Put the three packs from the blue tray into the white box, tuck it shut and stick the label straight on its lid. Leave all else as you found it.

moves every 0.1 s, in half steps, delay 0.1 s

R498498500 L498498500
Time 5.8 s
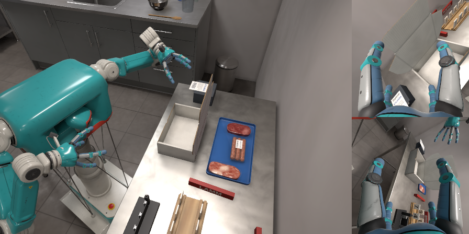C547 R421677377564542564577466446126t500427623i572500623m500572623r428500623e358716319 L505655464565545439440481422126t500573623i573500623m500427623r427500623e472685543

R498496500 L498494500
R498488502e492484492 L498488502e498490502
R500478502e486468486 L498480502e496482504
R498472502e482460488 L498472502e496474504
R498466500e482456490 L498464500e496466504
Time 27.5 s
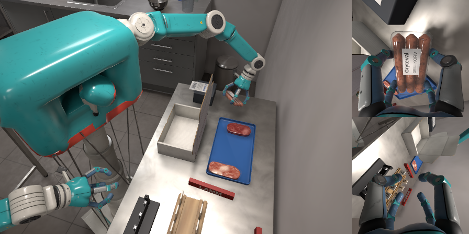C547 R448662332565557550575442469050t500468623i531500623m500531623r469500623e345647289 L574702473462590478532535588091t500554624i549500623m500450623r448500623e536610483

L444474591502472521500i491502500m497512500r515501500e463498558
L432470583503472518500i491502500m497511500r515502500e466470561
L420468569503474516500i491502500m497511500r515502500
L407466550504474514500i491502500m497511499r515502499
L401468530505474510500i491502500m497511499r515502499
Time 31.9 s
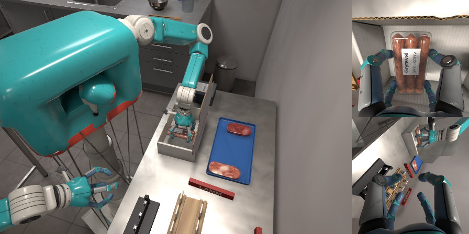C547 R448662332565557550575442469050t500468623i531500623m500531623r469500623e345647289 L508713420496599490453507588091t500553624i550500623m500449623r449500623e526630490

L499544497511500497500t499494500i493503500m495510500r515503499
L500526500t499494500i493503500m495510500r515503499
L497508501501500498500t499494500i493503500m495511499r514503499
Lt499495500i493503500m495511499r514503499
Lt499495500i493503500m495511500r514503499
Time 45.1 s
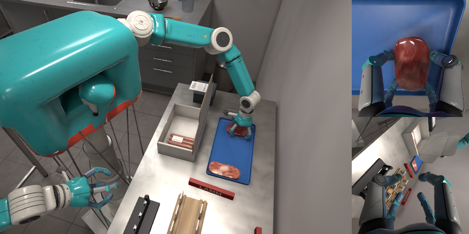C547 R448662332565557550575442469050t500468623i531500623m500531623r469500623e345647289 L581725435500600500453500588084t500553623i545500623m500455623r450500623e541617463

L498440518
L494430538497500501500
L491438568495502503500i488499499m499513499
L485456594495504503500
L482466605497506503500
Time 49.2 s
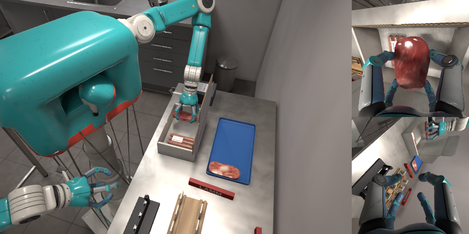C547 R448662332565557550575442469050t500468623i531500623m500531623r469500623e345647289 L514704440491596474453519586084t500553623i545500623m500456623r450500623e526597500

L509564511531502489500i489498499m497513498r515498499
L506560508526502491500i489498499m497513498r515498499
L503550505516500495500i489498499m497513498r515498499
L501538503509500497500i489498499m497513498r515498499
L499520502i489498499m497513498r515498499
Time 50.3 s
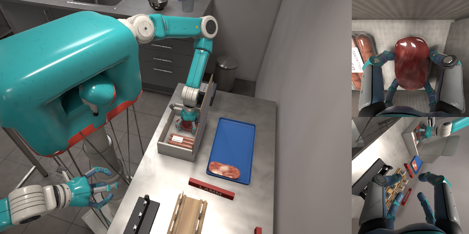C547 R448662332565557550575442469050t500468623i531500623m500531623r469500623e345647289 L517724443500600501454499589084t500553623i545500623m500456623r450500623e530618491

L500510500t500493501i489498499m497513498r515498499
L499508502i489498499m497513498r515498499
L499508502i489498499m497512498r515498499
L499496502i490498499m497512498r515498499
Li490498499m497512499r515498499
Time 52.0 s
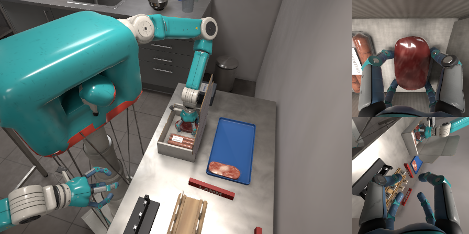C547 R448662332565557550575442469050t500468623i531500623m500531623r469500623e345647289 L517726443500600500454500589099t500560624i554500624m500447624r444500623e530619490

Lt500502500m500490499r495500500
Lt500499500i502500500m500499500
Lm500504501
hold
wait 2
L497488501
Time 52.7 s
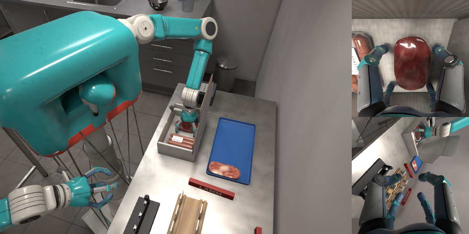C547 R448662332565557550575442469050t500468623i531500623m500531623r469500623e345647289 L517726443500600500454499589114t500563623i563500623m500436623r436500623e530619490

L497470501
L498448499493500502500
L497434497482498505500
L494428494472498508500
L488426490467500511500
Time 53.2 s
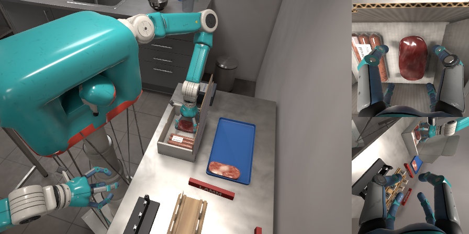C547 R448662332565557550575442469050t500468623i531500623m500531623r469500623e345647289 L516716442498600494453504588113t500563623i563500623m500437623r436500623e529611494

L487428488465500512500
L486430485465500512500
L490424499474500509500
L499412523491500503500
L509414551503500499500
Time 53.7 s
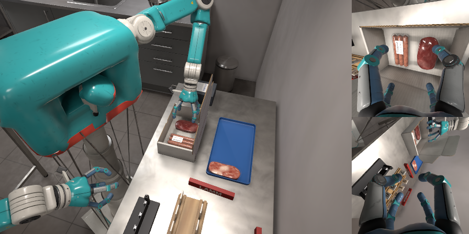C547 R448662332565557550575442469050t500468623i531500623m500531623r469500623e345647289 L513696439489593466452525584113t500563623i563500623m500437623r436500623e523590503

L512432575506500500500
L518452589506502500500
L526470598506504500500
L529484601506504500500
L533494601504504499500
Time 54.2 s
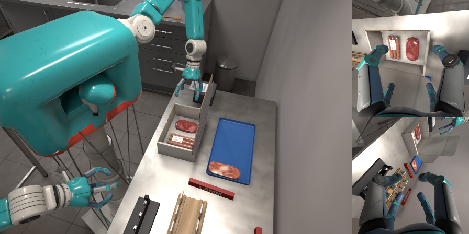C547 R448662332565557550575442469050t500468623i531500623m500531623r469500623e345647289 L517680460490595471453521586113t500563623i563500623m500437623r436500623e508566507

L540502600504504499500
L549512599506504500500
L557520591506504500500
L570530578506504500500
L580538559509504499500
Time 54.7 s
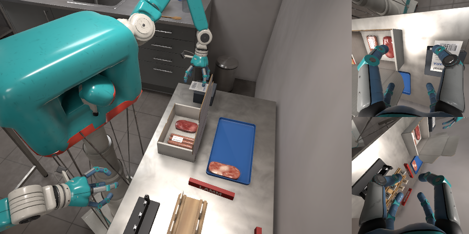C547 R448662332565557550575442469050t500468623i531500623m500531623r469500623e345647289 L529682487489596476455517588113t500563623i563500623m500437623r436500623e504566510

L590544534509504499500
L594548508509502499500
L596550482507502498500
L590548459507502498500
L581544442508500496500e557558453
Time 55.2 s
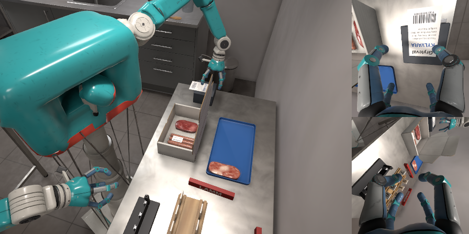C547 R448662332565557550575442469050t500468623i531500623m500531623r469500623e345647289 L553695494489598482458511590113t500563623i563500623m500437623r436500623e519582504

L571538426e553548445
L559532414506500495500
L546526406
L534520399505498497500
L521512393505498497500
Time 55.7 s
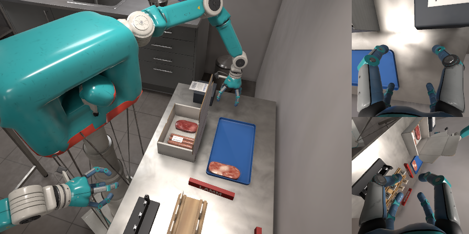C547 R448662332565557550575442469050t500468623i531500623m500531623r469500623e345648288 L571705473491599487458508590113t500563623i563500623m500437623r436500623e533595490

Re499500502 L509506390504498495500e530504436
L499500389503498497500
L490496390503498497500
L482492392503498497500
L475488392503498497500
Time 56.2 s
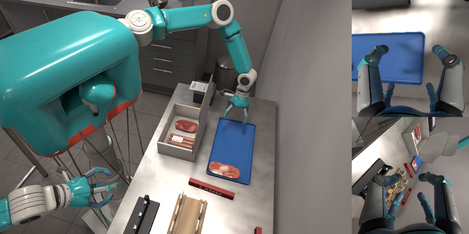C547 R448662331565557550575442469050t500468623i531500623m500531623r469500623e345648289 L574707443494599491457506590113t500563623i563500623m500437623r436500623e541596474

L473486393503498499500
L468486394503498499500
Re502500501 L465484397503498499500e508500442
L463482398503496497500e506500441
L460480400503496497500
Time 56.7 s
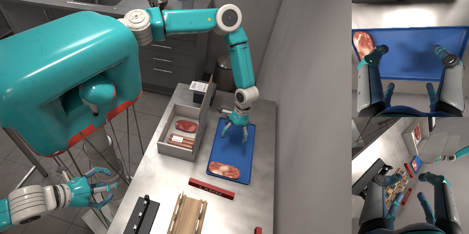C547 R448662331565557550575442469050t500468623i531500623m500531623r469500623e345648289 L567704414496600493456504589113t500563623i563500623m500437623r436500623e545594456

L460480401503498497500
L462480408504498499500
L466482422504498499500
L470486436503500497500e492494439
L475490452505500497500
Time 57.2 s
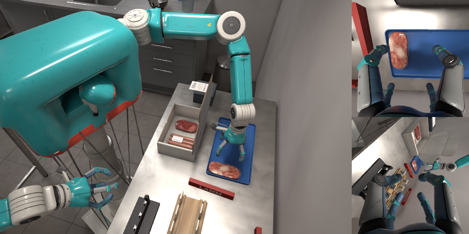C547 R448662331565557550575442469050t500468623i531500623m500531623r469500623e345648289 L557699388498600497453502588113t500563623i563500623m500437623r436500623e545593438

L483490467
L490494484
L497496497500500500500
L499498502
hold
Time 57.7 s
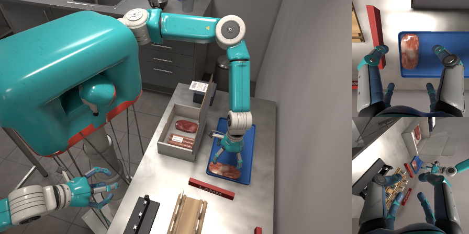C547 R448662332565557550575442469050t500468623i531500623m500531623r469500623e345647289 L553698380500600500453500588113t500563623i563500623m500437623r436500623e544593430

L499506502t500505500i505500500m500495500r495500500
L504524508
L505542510500502500500t500504500
L506554508
L505556506
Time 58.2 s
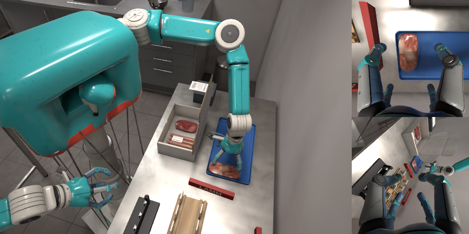C547 R448662332565557550575442469050t500468623i531500623m500531623r469500623e345647289 L554703382499600500454500589123t500568623i568500623m500432623r432500623e544597430

L505552506
L501544504e493534489
L501534504e493526487
L499524502
hold
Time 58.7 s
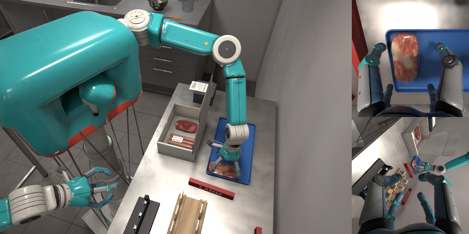C547 R448662332565557550575442469050t500468623i531500623m500531623r469500623e345648289 L555717383499600500454500589124t500569623i568500623m500431623r431500623e542608427

hold
hold
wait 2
L500498500
L500502500
L497506501
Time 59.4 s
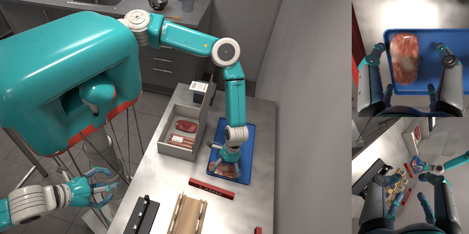C547 R448662332565557550575442469050t500468623i531500623m500531623r469500623e345648289 L555719383500600500454500589124t500569623i568500623m500431623r431500623e542609427

L497508501
L500510500
L500510500
L497510501
L497508501
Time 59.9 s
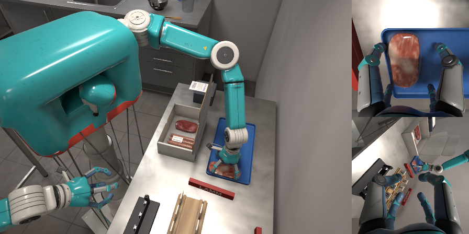C547 R448662332565557550575442469050t500468623i531500623m500531623r469500623e345648289 L555722383499600500454500589124t500569623i568500623m500431623r431500623e541612426

L499496502
L499496502
hold
hold
hold
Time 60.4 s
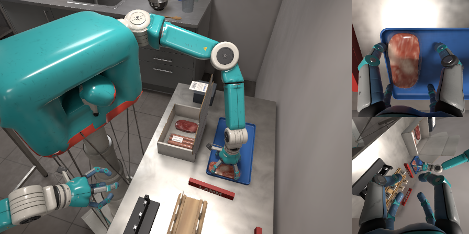C547 R449662331565557550575442469050t500468623i531500623m500531623r469500623e345648289 L555722382500600499454500589124t500569623i568500623m500431623r431500623e541612426

hold
hold
L501496504
L501496509
L501498511
L501500511
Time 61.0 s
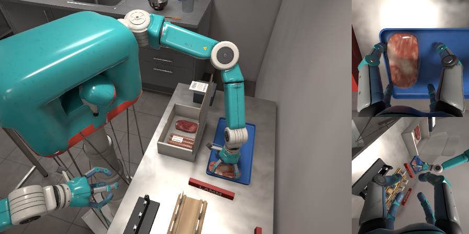C547 R448662332565557550575442469050t500468623i531500623m500531623r469500623e345648289 L555722383500600500454500589124t500569623i568500623m500431623r431500623e541612427

L501502509
L501504509
L501504509
L501506511
L500510508
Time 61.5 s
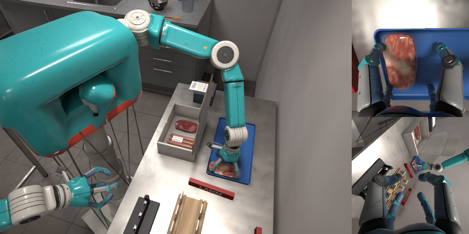C547 R448662332565557550575442469050t500468623i531500623m500531623r469500623e345648289 L556723385500600499454501589125t500569623i569500623m500430623r431500623e542612428

L500498500500500500500
L499496502m500503501
Lm500503501
Lm500503501
hold
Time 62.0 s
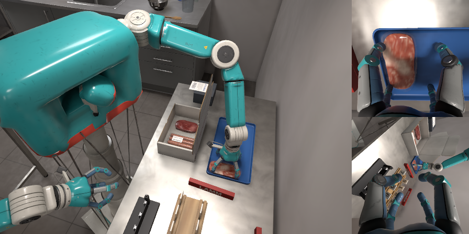C547 R448662332565557550575442469050t500468623i531500623m500531623r469500623e345648289 L556723386500600499454501589125t500569623i569500623m500430623r431500623e542612429

hold
L500498508502500501500
L500498513
L502500515m500504501
L503500516m500504502
L505498518
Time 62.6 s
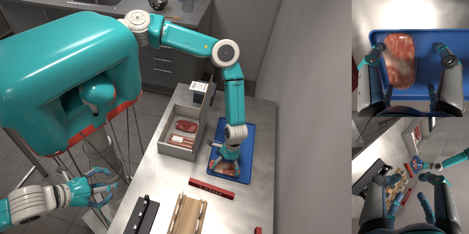C547 R448662332565557550575442469050t500468623i531500623m500531623r469500623e345648289 L556723388500600499454501589124t500569623i569500623m500431623r431500623e542612430

L505500518i499500501
L504500514
L501498509m500504501
L500494506
L499490502
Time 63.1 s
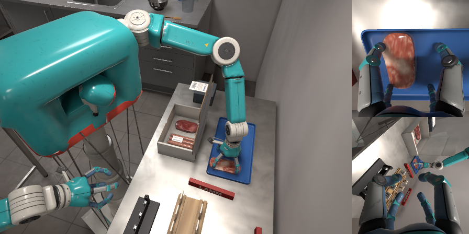C547 R448662332565557550575442469050t500468623i531500623m500531623r469500623e345648289 L557722391500600499454501589124t500569623i569500623m500431624r431500623e543611433

L496490492i499500500
L494492486m500499500
L494496486m500498499
L497500489
L498500493m500498499
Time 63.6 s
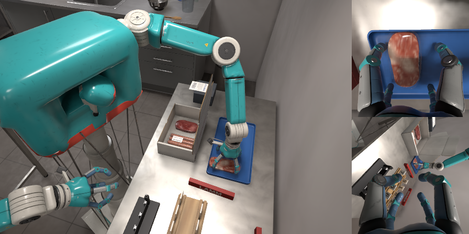C547 R448662331565557550575442469050t500468623i531500623m500531623r469500623e345648289 L557721389500600499454500589122t500569623i568500624m500433624r431500623e543611432

hold
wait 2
L497498501
L494502498503496499500
L493504496503494499500
L493506496502496501500
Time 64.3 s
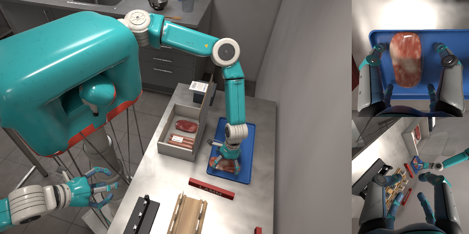C547 R448662332565557550575442469050t500468623i531500623m500531623r469500623e345648289 L556722388500600500453500588124t500568623i568500624m500431623r431500623e542611430

L497508501
L499508502
L500508500
L498508499
L497510501
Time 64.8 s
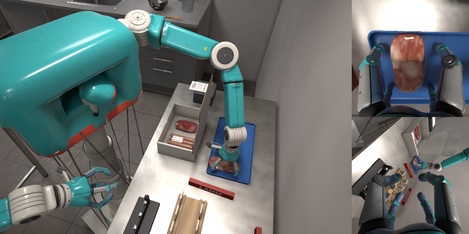C547 R448662332565557550575442469050t500468623i531500623m500531623r469500623e345648289 L556725387499600501452499587124t500569623i568500624m500431623r431500623e541614429

L499510502
L499496502
hold
hold
hold
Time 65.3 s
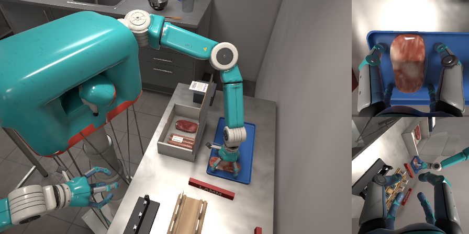C547 R448662332565557550575442469050t500468623i531500623m500531623r469500623e345648289 L556725387500600501452499588124t500569623i568500623m500431623r431500623e541615429

hold
hold
L500500500t500493500i494500500m500508500r507500500
L498502499t500488500i489500500m500513500r512500500
L497502501t500489500i489500500m500513501r512500500
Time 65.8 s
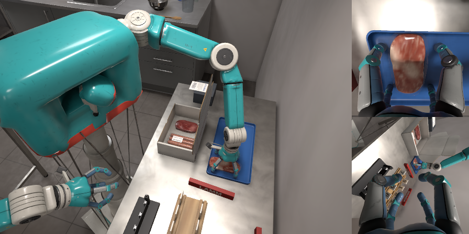C547 R448662332565557550575442469050t500468623i531500623m500531623r469500623e345648289 L556725387500600501452499587122t500567623i567500624m500432623r433500623e541615429

Lt500492500i489500500m500514501r512500500
Lt500495500i489500500m500514501r512500500
Lt500496500i488500500m500513500r513500500
Lt500495500i488500500m500513500r513500500
Lt500494500i501500500m500513500r501500500
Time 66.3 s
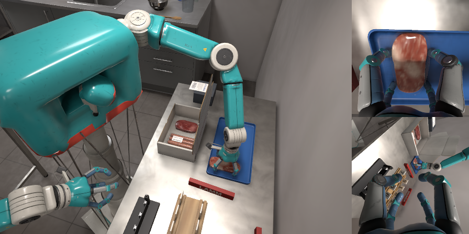C547 R448662332565557550575442469050t500468623i531500623m500531623r469500623e345648289 L556725387500600500452500588094t500553623i552500623m500446623r449500623e541615429

Lt500503500i498500500m500502500r502500500
Lt500501500i492500500m500507500r508500500
Lt500496500i486500499m500512500r514500499
Lt500493500i484500499m500516499r517500499
Li486500499r516500499
hold
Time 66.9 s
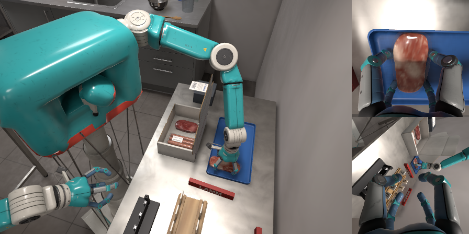C547 R448662332565557550575442469050t500468623i531500623m500531623r469500623e345648289 L556725387500600500452500588086t500552623i548500623m500452622r452500623e541615429

Lm500513500
Li489500500
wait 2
L499486504i489500499
L502466507
L507444517500496500500t500494500m499513499
L512436535499492502500m499512499
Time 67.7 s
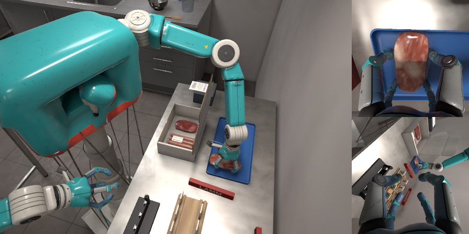C547 R449662331565557550575442469050t500468623i531500623m500531623r469500623e345648289 L556719388500600501451499587085t500552623i547500623m500453623r453500623e543609432

L521450567498484506500m499512499e516454564
L528472592498474508500m499512499e512470577
L530484604499470510500m499512499e506486588
L530488606499472510500i490501499m499512499r514501499e500492586
L528490605499474510500i490501499m499512499r514501499e495498582
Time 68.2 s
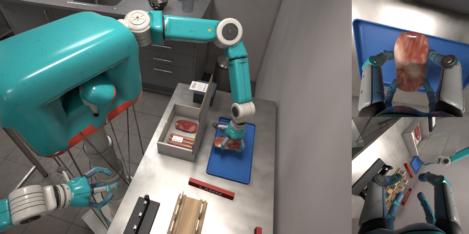C547 R448662332565557550575442469050t500468623i531500623m500531623r469500623e345648289 L563712409493600499435497576085t500552623i546500623m500453623r453500623e545602448

L528492605497474510500i490501499m499512499r515501499e490496579
L525494608499474510500i490501499m499512499r515501499
L523492606499474510500i490501499m498512499r514501498
L519492607499476510500i490501499m498512499r514501498
L516492608500476508500i489501499m498512499r514501498
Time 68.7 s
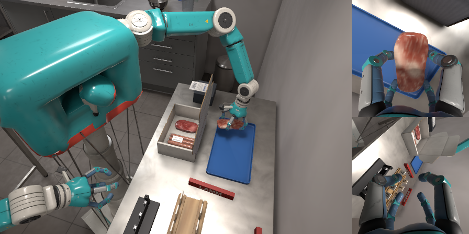C547 R448662332565557550575442469050t500468623i531500623m500531623r469500623e345648289 L569710438485599494419491558085t500552623i547500623m500453623r453500623e542602469

L514488609500474508500i489501499m498513499r514501499
L510486608499472510500i490501499m498513499r514501499e481500547
L502484608499472510500i490501499m498512499r514501499e481494542
L492480606499472510500i490501499m498512499r515501499
L480472605501472511500i490501499m498512499r515501499
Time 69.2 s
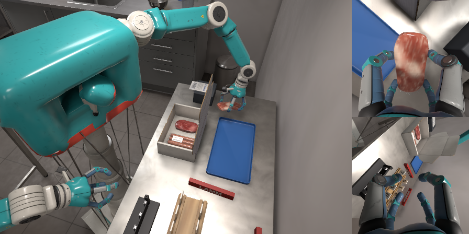C547 R448662332565557550575442469050t500468623i531500623m500531623r469500623e345647289 L571707467478597489408484536085t500552623i546500623m500453623r453500623e537601483

L469466599501470509500i490501499m498512499r515501498
L453460590500468508500i490501499m498512499r515501498
L440456578500468508500i490502499m498512499r515501498
L427450559500470508500i490502499m498512499r514502498
L415446538500472506500i490502499m497512498r514502498
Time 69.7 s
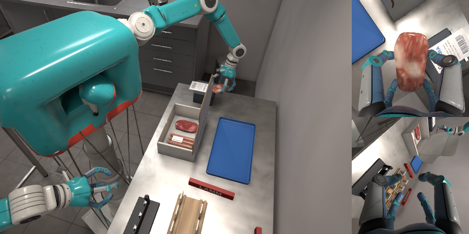C547 R448662332565557550575442469050t500468623i531500623m500531623r469500623e345648289 L559698491475595481403476509085t500552623i547500623m500453623r453500623e528593497

L408446513501474504500i490502499m497512498r514502498
L406448492499478504500i490502499m497512499r514502498
L410452466497482501500i490502499m497512499r515502498
L416458446498484499500i490502499m497512499r515502498
L424466428498486499500i490502499m497512499r514502498e453460515
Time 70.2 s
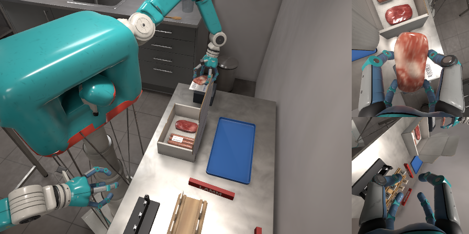C547 R448662332565557550575442469050t500468623i531500623m500531623r469500623e345648289 L535685489477594475404474489085t500552623i546500623m500453623r453500623e512574507

L434474416499488497500i490502499m497512499r514502498
L443482409499490497500i490502499m497512499r514502498
L448486406498492499500i490502499m497512499r514502498
L453494402496490499500i490502499m497512499r514502498
L458502401497490497500i491502499m497512499r514502499
